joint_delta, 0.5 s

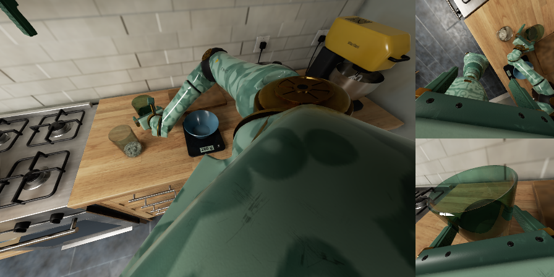R joints 82 45 -123 97 18 -82 -30, 584 -342 978, 87 -33 -36, -35 -94 0, 110. L joints 138 -10 -102 51 -90 130 -164, 405 -77 1396, 0 0 -100, 0 -100 0, 110. Torso joints 428. Camera 76 -63 1455, 30 -51 -81, -86 -51 0

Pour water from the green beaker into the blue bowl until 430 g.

R500501501501500500500463 L500502501502500499501500
